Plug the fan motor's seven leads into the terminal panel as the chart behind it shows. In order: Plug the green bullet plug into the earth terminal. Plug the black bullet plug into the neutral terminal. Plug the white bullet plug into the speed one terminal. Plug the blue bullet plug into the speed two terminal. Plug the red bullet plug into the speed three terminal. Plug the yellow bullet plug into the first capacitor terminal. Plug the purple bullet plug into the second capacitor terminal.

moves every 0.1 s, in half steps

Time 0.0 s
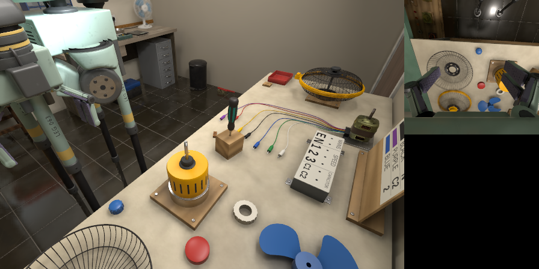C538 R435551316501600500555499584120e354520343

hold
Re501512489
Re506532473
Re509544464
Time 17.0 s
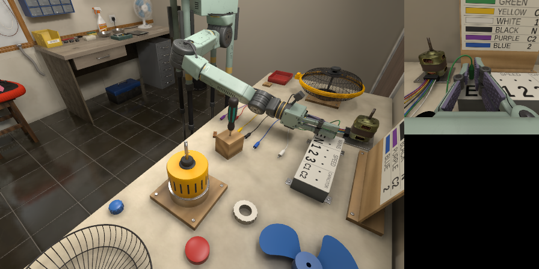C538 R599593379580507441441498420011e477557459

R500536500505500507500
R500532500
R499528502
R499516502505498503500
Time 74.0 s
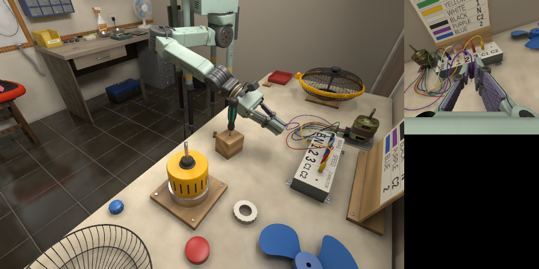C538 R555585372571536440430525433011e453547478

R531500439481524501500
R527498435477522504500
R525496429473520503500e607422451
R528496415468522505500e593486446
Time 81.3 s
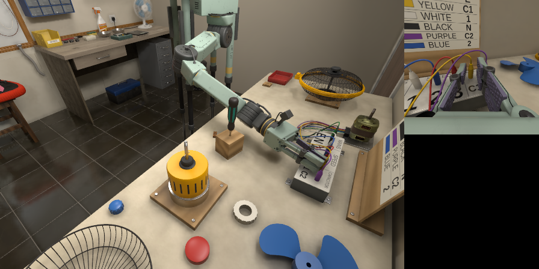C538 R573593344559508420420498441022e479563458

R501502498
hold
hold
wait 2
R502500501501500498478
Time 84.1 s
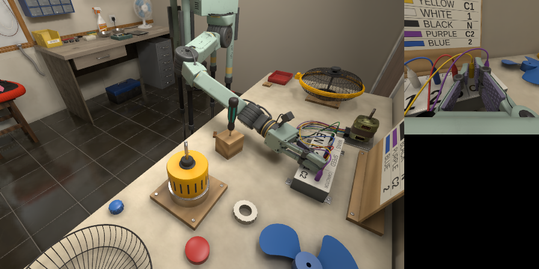C538 R574595344559509420420498440011e480563458

hold
hold
hold
R500504504
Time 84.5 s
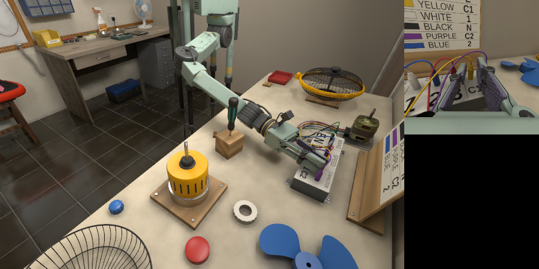C538 R573593344559508420420498440022e479563458

R488494518499504502500
R474484534496510503500
R467464539493518505500
R464448533489528508528
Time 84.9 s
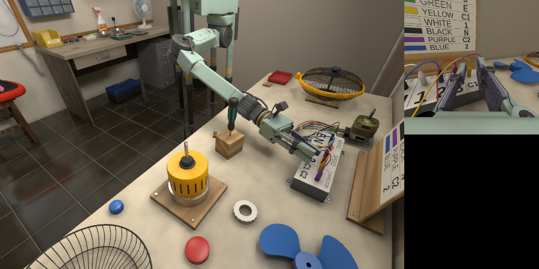C538 R568588350552506415415494448022e476553460

R464430524487536511500
R465418522490538510500
R463410521502524501500e494410527
R461410524513506489500e455444544
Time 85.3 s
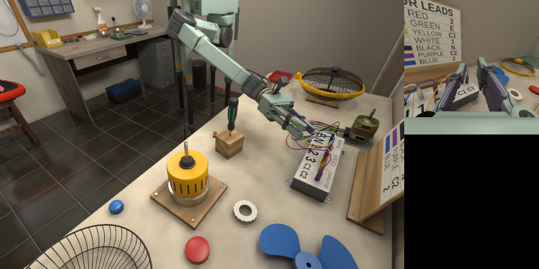C538 R560571355533505406406490467026e477532463

R468430526515500485500e446478541
R483466527509502489500
R496490516503504495500
R498498504499502497500
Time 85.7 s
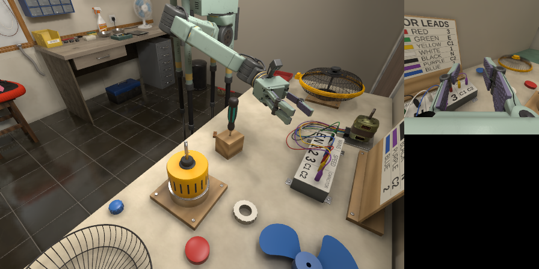C538 R557564359532508406405498467050e469528469

R500498500
R500502500
hold
hold
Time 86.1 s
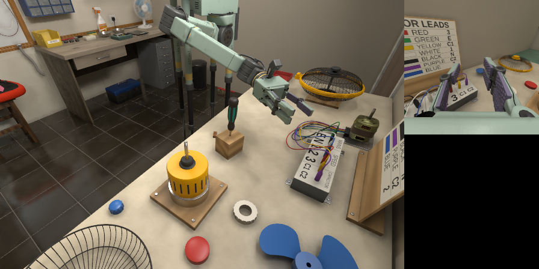C538 R557564359533508406406499467050e469529469

hold
hold
hold
hold
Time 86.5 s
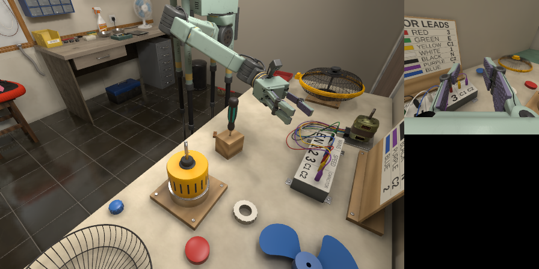C538 R557564359533508406406499467050e469529469

hold
hold
hold
hold
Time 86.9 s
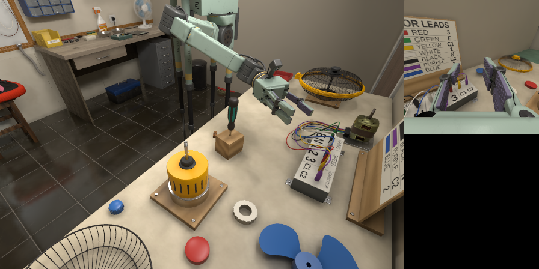C538 R557564359533508406406499467050e469529469

done
